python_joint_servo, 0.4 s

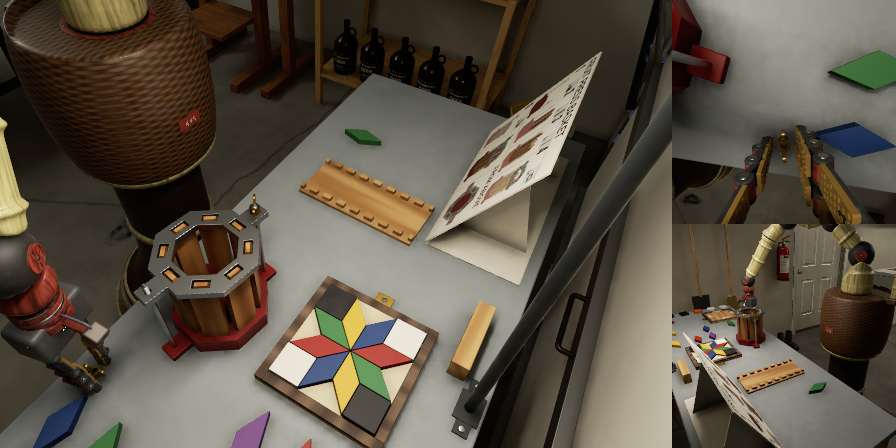R joints 50 45 33 72 0 30 116, 444 -485 21, 0 0 -100, 24 -97 0, 28. Torso joints 356. Base. Camera 908 -548 719, -33 57 -75, 84 53 3
arm.servo_j([0.867, 0.778, 0.573, 1.253, 0.003, 0.530, 2.025])
arm.gripper.move(0.028)
torso.move(0.356)
base.move(0.000, 0.000, 0.000)

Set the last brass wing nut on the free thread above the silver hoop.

arm.servo_j([0.866, 0.779, 0.573, 1.253, 0.004, 0.530, 2.034])
arm.gripper.move(0.000)
